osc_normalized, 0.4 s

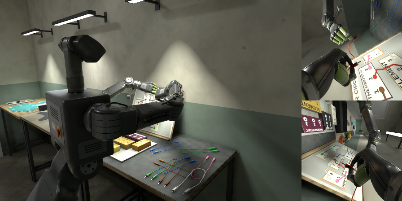R 648 182 276, 64 46 -61, -50 86 12, 1, tips 18 33 107, 19 54 110, 6 45 63, -10 43 56, -22 42 51. L 687 282 308, 89 -14 -45, 9 99 -12, 0, tips 18 -34 106, 19 -55 108, 6 -45 63, -10 -43 56, -22 -42 51. Base. Camera -217 -799 564, 60 77 -21, 79 -62 -4

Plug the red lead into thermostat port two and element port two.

[-0.041, 0.010, 0.020, -0.006, -0.010, -0.009, 1.00, 0.000, 0.000, 0.000, 0.000, 0.000, 0.000, 0.000, 0.000, 0.000, 0.000, 0.000, 0.000, 0.000, 0.000, 0.000, -0.036, 0.016, 0.015, -0.005, -0.011, 0.000, 1.00, 0.000, 0.000, 0.000, 0.000, 0.000, 0.000, 0.000, 0.000, 0.000, 0.000, 0.000, 0.000, 0.000, 0.000, 0.000, -0.480, 0.107, 0.249]
